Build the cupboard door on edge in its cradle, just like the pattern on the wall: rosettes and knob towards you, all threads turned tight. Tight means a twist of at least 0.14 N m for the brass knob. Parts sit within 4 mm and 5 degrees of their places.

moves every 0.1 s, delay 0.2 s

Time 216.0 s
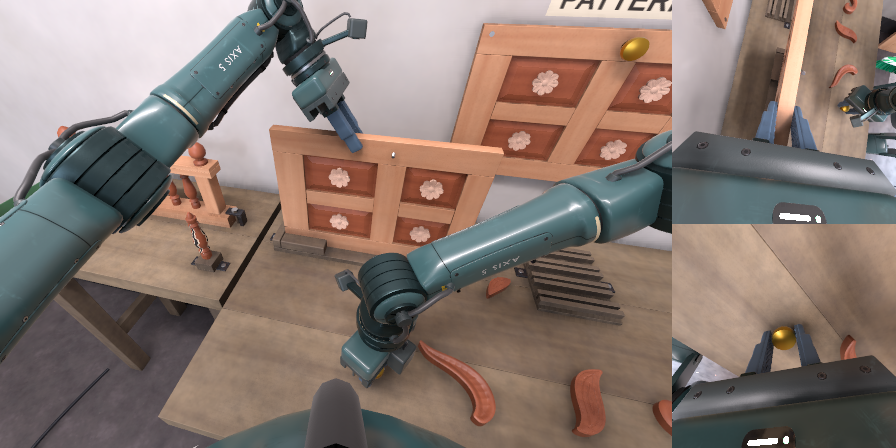C542 R517619300500600501568499574031e586537309 L511559366557581487478499402020e446542313 E500542

R502462520508497498500
R503459533513496496500e500466495
R504456542520493494500e495462494
R505455546526491491500e490461493
R505456544530490488500
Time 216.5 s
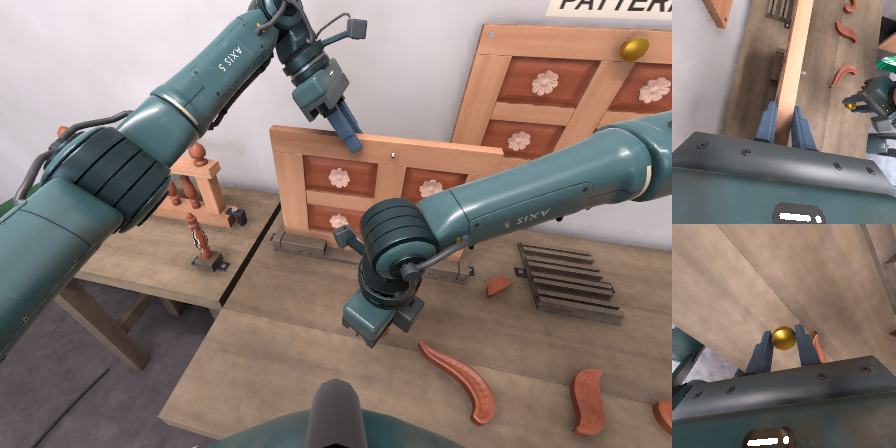C542 R518600312505598519563482576031e587522307 L511559366557581487478499402020e446542313 E500542

R505459542532490486500
R504463538533491485500
R504465534533492484500
R503467529532493483500
R503469527532494482500
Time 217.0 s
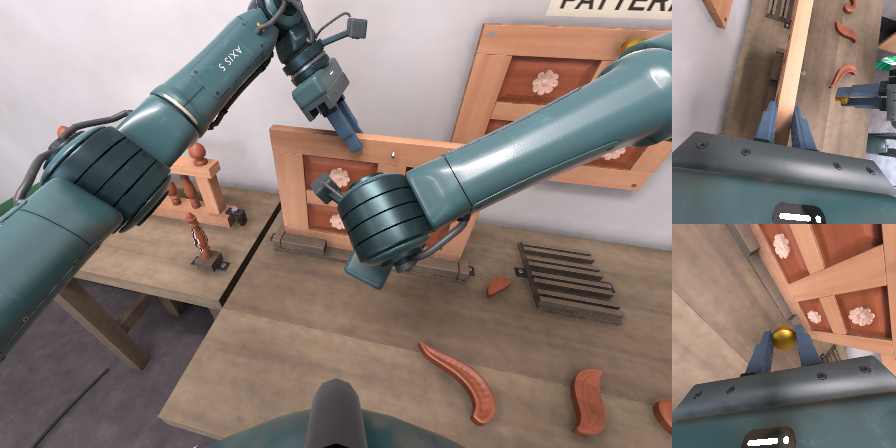C542 R520579333518569570539430559031e577506304 L511559366557581487478499402020e446542313 E500542

R502470525532494481500
R502470523531495482500e461489497
R502473521528496483500
R502477520524497486500
R503486520515498491500
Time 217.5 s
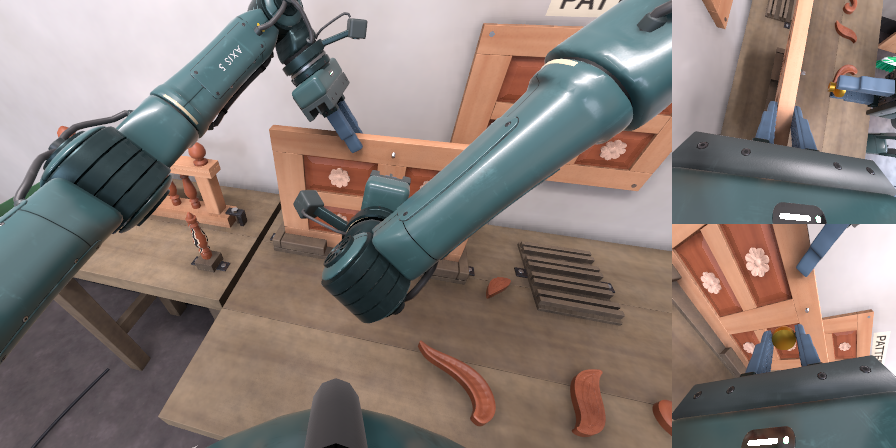C542 R522563345523514596508401513031e558500303 L511559366557581487478499402020e446542313 E500542

R504494519505499493500
R503499512496499478500
R501500504491500460500
R499500500488500450500
R500500500487500447500e475485484
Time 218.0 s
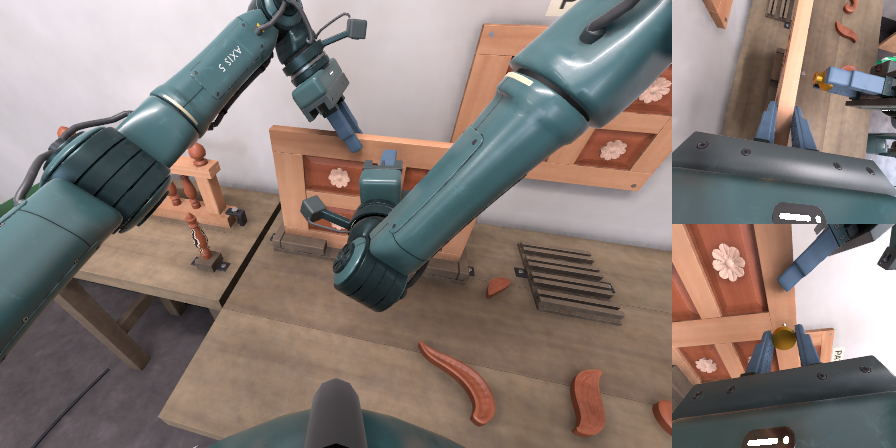C542 R523559353521498598471404505031e551497300 L511559366557581487478499402020e446542313 E500542

R500500500487500447500e483491489
R500501500487500447500e493497496
R500501500487501447500e499500500
R501500500488500448500e502502501
R500500500488500448500e500500500
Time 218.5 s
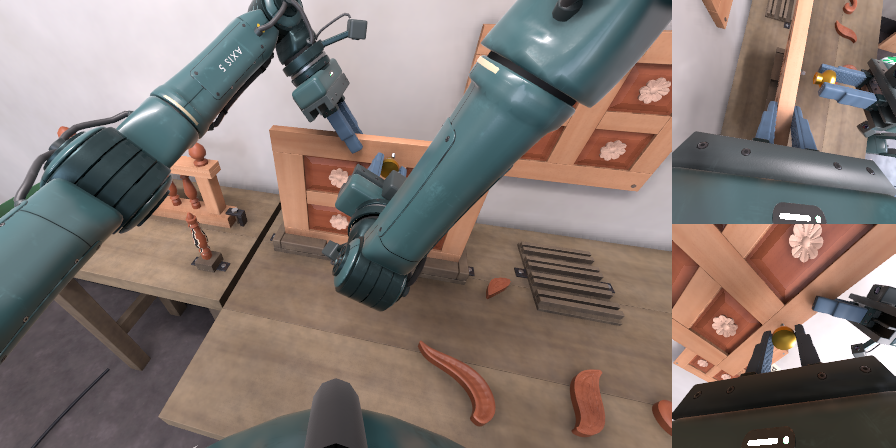C542 R523559353522499598407470521031e543493295 L511559366557581487478499402020e446542313 E500542

R500500500488500447500e499499499
R499500500487500446500e499500500
R500500500487500447500e502501501
R500500500488500447500e502501501
R500500500488500447500e499500500
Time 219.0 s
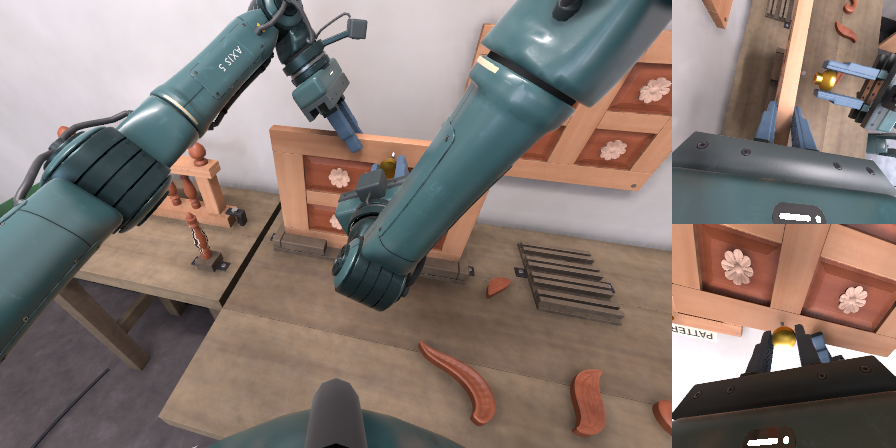C542 R523559352522499598423562518031e544493295 L511559366557581487478499402020e446542313 E500542

R500500500488500447500e499500500
R500500500487500447500e501500500
R500500500487500446500e503501501
R500500501488500450500e497498498
R500500501493500468500
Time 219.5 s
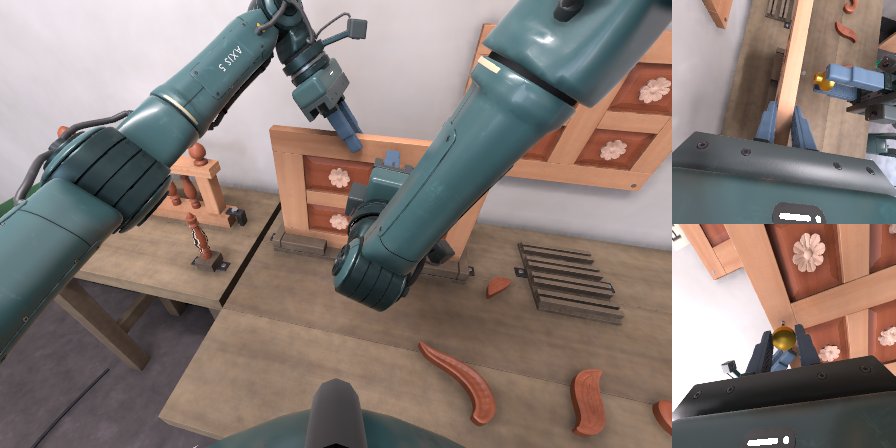C542 R523559352522499598507600499031e544493295 L511559366557581487478499402020e446542313 E500542

R500500500498500487500
hold
R500500500500500500500
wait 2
R502499503
R504499505500501500500
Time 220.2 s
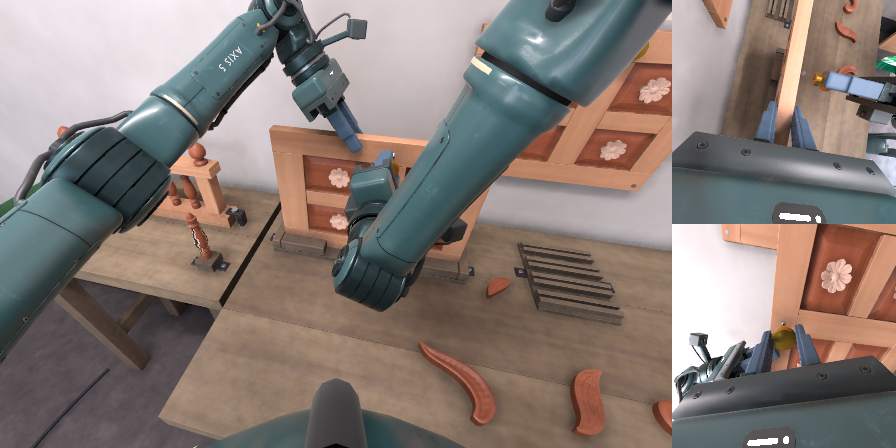C542 R523559352522499598535593493031e542492294 L511559366557581487478499402020e446542313 E500542

R505499507501501500500
R504499506501501500500
R503500506e506503504
R502500505e510505506
R501500504e512506507
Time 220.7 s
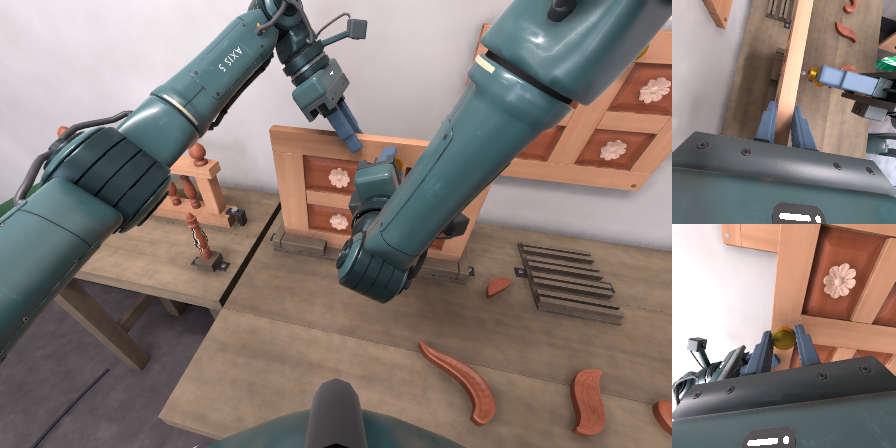C542 R525559355523498597535593494031e543493295 L511559366557581487478499402020e446542313 E500542

R500500503e509505505
R502500502e505503503
Re502501501
R502499502
R501498502
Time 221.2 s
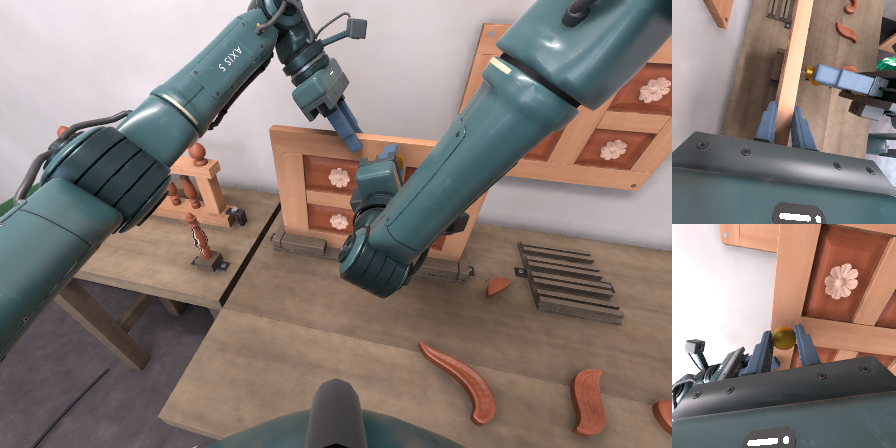C542 R525559356523498597535593494031e547494297 L511559367557581487478500402020e446542313 E500542

R500498502 L500501499499501500500
R499498502
R498499502
R498501502
R500502501
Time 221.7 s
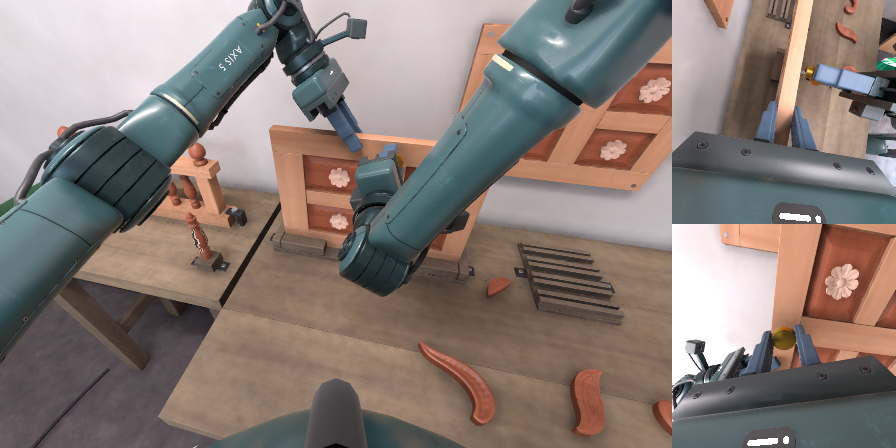C542 R525558357523498597535593493031e547494297 L511559367557581487479499402020e446542313 E500542

R501502501
R502501501
R502501500
R503500499
R503499500
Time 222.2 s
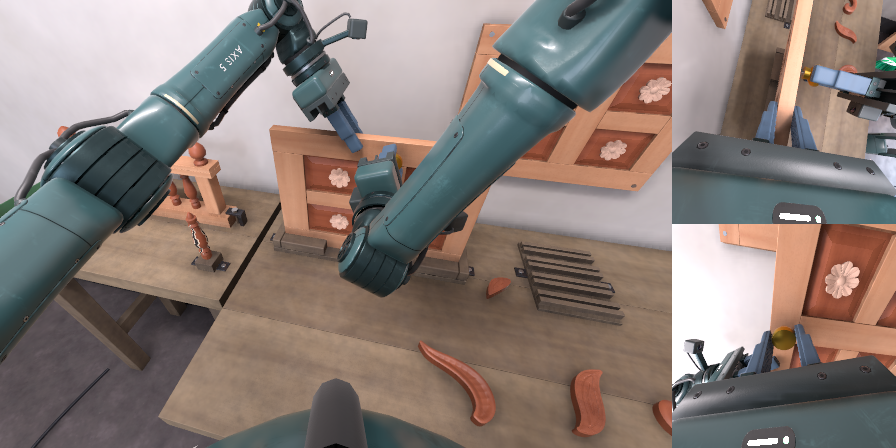C542 R525559357523498597535593494031e547495297 L511559366557581486478499402020e446542313 E500542

R502499501
R501499503
R501499505
R502499505
R502500503
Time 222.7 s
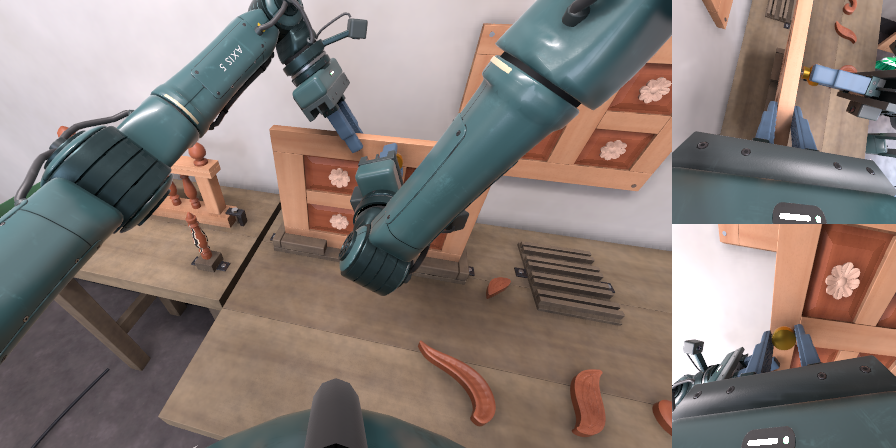C542 R525559358523498597535593493031e547494297 L511559366557581486478499402020e446542313 E500542

hold
hold
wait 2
R501499501505501521500
R501499501511501542500e527517515
R502499502514500553500
